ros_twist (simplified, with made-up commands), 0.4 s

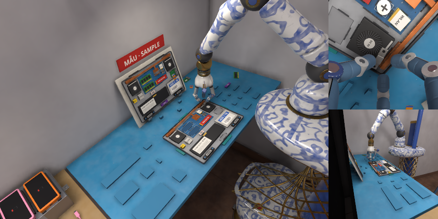R 489 79 57, 0 0 -100, 99 10 0, 25, tips 0 -20 147, 18 10 146, -18 10 147. Base. Camera 4 794 775, 56 -49 -67, -74 -67 -12

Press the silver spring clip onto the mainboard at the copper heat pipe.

twist: {linear: {x: 0.001, y: -0.014, z: 0.001}, angular: {x: 0.01, y: -0.01, z: 0.01}}
gripper: {position: 0.025}
thumb: {thumb_x: 0.000, thumb_y: 0.000, thumb_z: 0.000}
index: {index_x: 0.000, index_y: 0.000, index_z: 0.000}
middle: {middle_x: 0.000, middle_y: 0.000, middle_z: 0.000}
cmd_vel: {linear: {x: 0.000, y: 0.000}, angular: {z: 0.000}}
